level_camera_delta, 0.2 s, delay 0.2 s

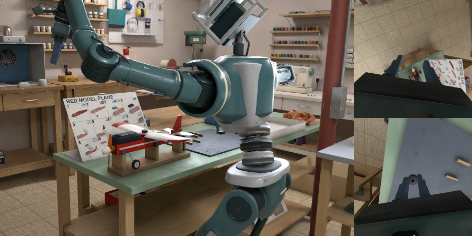R 231 427 1828, 1 100 0, -98 1 21, 23. L -396 52 1231, -32 94 14, -17 -20 96, 55. Base. Camera 517, 0 19 98, 100 -2 0

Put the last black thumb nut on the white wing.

R428459432500442500477 L500500500 B500500500
